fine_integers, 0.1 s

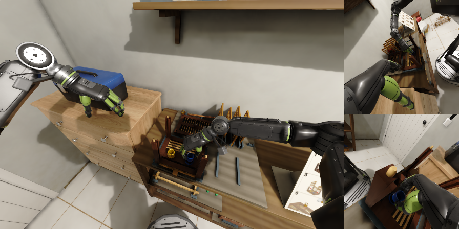R 386 -116 893, -7 0 -100, 8 100 -1, 26, tips 15 26 124, 23 68 125, 6 67 125, -10 43 56, -22 42 51. L 453 227 1134, 0 0 -100, -1 100 0, 96, tips 15 12 123, 21 -106 124, 4 -106 125, -13 -107 122, -28 -104 102. Base. Camera 108 -5 1425, 74 -6 -67, -7 -100 0
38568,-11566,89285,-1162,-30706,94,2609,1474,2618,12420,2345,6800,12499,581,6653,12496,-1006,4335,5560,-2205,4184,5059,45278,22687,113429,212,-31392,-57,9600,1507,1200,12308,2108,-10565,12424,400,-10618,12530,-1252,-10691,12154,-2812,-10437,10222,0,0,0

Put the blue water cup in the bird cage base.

38538,-11646,88783,-1116,-30771,32,1134,1602,4002,12129,2256,6095,12320,639,5950,12212,-1018,4361,5546,-2168,4184,5055,45225,22611,113451,213,-31391,-55,9600,1507,1200,12308,2108,-10564,12424,400,-10618,12530,-1252,-10691,12154,-2812,-10437,10222,-15,1,0
